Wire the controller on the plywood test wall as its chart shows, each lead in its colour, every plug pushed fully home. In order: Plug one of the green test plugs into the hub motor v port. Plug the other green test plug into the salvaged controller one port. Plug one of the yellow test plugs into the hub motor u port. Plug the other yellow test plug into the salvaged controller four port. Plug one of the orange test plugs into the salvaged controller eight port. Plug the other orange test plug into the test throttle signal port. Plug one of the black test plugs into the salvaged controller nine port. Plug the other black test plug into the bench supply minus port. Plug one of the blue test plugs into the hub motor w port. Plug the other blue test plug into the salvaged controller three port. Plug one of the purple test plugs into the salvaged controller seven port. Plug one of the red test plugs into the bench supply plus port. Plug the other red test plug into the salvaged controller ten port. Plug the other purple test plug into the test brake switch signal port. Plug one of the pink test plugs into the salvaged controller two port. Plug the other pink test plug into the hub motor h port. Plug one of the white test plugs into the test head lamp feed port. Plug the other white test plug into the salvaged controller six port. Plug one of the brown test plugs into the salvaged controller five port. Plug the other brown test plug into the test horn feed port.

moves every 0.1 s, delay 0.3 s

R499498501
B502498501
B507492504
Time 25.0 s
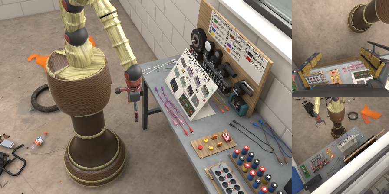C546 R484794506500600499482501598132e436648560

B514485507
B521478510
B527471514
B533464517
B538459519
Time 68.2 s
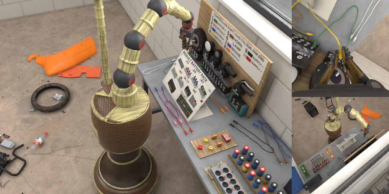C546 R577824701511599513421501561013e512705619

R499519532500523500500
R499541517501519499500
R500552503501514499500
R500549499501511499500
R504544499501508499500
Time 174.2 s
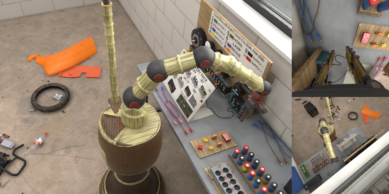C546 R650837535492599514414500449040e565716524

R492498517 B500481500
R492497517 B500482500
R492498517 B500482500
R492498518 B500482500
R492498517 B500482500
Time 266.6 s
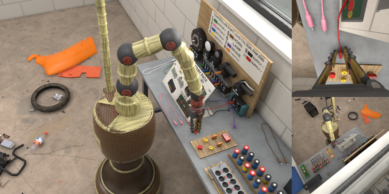C546 R579866532507599486590499544026e527704543

hold
hold
hold
hold
hold
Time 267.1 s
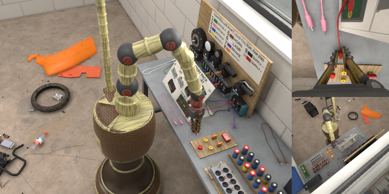C546 R579866532507599486590499544014e527704543

hold
hold
R499492500
R500483499500498500500
R505468498500493500500
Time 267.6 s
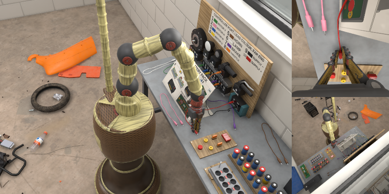C546 R578866532507599486590499544013e527704543

R509457495501487501500
R516450493501478501500
R523451492502470502500
R533455497502467502500
R540461503501467502500
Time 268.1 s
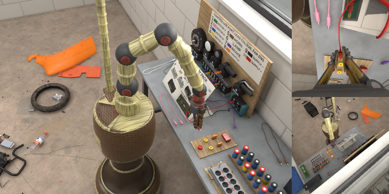C546 R581852530509599488583499556013e520697542

R546470512500469501500
R549478518501471500500
R549484523501473499500
R547486526501475499500
R541487533501477499500
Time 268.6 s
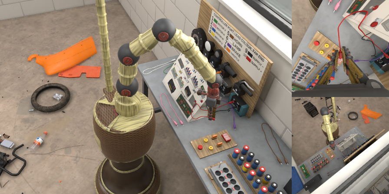C546 R600832532511599495539501592013e518690541

R535488541501479499500
R524490548500482499500
R515491553500484500500
R506494556501487500500
R502495557501489500500
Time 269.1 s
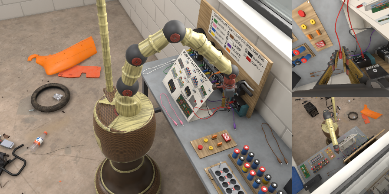C546 R623826548511599500498500600013e530694545

R499498556501490500500
R498501555501491500500
R496507553501492500500
R495511551501493500500
R493516548501494500500
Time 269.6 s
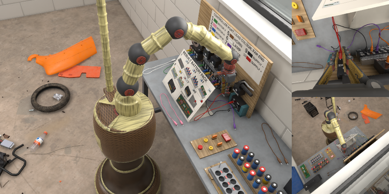C546 R626824578510599502475501597013e534697557

R493521543501495500500
R495528531
R497534517501498499500
R500536506502499498500
R502533500502500496500
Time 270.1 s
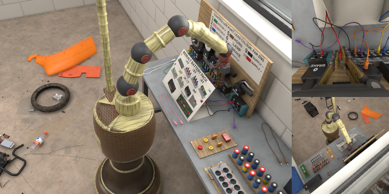C546 R624833604510599503464501593013e537702569

R501526498502501495500
R501518498502501496500
R500508498502500497500
R500502498501500499500
hold
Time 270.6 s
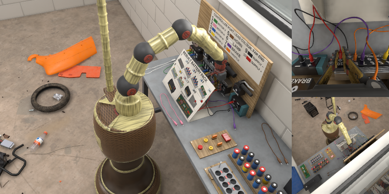C546 R625850607514599505464500593013e543710574

R499499498
hold
hold
R500498498
R500498497
hold
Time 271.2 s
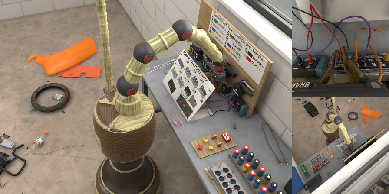C546 R625852607516599506464500593013e544711574

R499499498
hold
hold
R503499501
R506499502
R507499503
